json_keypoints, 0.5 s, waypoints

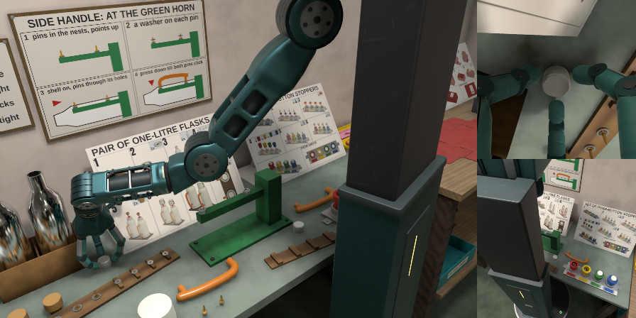R 454 346 769, 0 0 -100, -97 26 0, 40, tips 0 -28 152, 24 14 153, -25 14 152. Base. Camera -327 627 1391, 63 -64 -44, -73 -68 -5
{"arm": {"points": [454.5, 346.4, 888.9, 483.1, 338.2, 768.8, 425.2, 353.7, 768.9], "thumb": [0.0, -28.4, 152.4], "index": [24.0, 13.9, 152.9], "middle": [-24.9, 14.4, 152.5]}, "base": [0.0, 0.0, 0.000]}

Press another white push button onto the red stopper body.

{"arm": {"points": [454.2, 346.2, 884.3, 469.9, 341.8, 764.3, 438.3, 350.2, 764.3], "thumb": [0.0, -20.9, 152.5], "index": [14.3, 8.2, 152.7], "middle": [-15.7, 8.9, 152.6]}, "base": [0.8, 0.0, 0.000]}
